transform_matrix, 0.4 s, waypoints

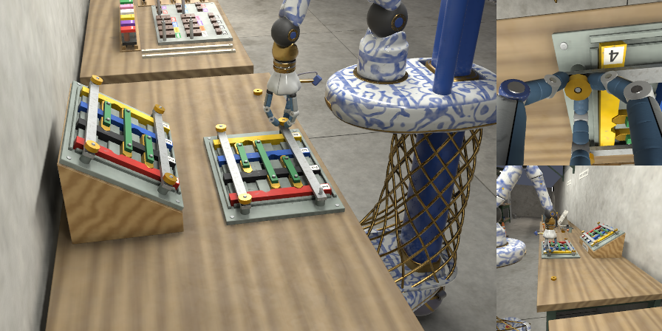R 378 109 56, 0 1 -100, 57 82 1, 22, tips 0 -21 146, 16 10 146, -14 11 147. Base. Camera 740 1559 784, -15 -85 -51, -98 18 0
matrix: -0.821 0.571 -0.004 0.378 0.571 0.821 0.009 0.109 0.008 0.005 -1.000 0.056; gripper: 0.022; thumb: 0.000 -0.021 0.146; index: 0.016 0.010 0.146; middle: -0.014 0.011 0.147
base: 0.000 0.000 0.000

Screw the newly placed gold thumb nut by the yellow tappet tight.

matrix: 0.006 1.000 -0.008 0.377 1.000 -0.006 0.007 0.109 0.007 -0.008 -1.000 0.057; gripper: 0.007; thumb: 0.000 -0.006 0.139; index: -0.003 -0.001 0.135; middle: 0.005 -0.003 0.134
